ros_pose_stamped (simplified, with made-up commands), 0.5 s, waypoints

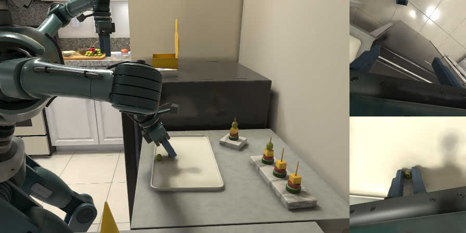R 445 -190 25, 49 -7 -87, -14 -99 0, 18. L 329 229 308, 0 0 -100, 0 100 0, 110. Base. Camera 151 -891 430, 38 86 -35, 92 -40 0
right_pose: {position: {x: 0.4448, y: -0.1897, z: 0.0253}, orientation: {x: 0.965, y: -0.070, z: 0.253, w: 0.016}}
right_gripper: {position: 0.0182}
left_pose: {position: {x: 0.3291, y: 0.2291, z: 0.3079}, orientation: {x: 0.000, y: 1.000, z: 0.000, w: 0.000}}
left_gripper: {position: 0.1100}
base: {forward: 0.0000, left: 0.0000, turn_left: 0.000}

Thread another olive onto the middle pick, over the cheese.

right_pose: {position: {x: 0.4560, y: -0.2037, z: 0.0728}, orientation: {x: 0.964, y: -0.070, z: 0.255, w: 0.017}}
right_gripper: {position: 0.0168}
left_pose: {position: {x: 0.3291, y: 0.2292, z: 0.3079}, orientation: {x: 0.000, y: 1.000, z: 0.000, w: 0.000}}
base: {forward: -0.0002, left: 0.0001, turn_left: 0.000}
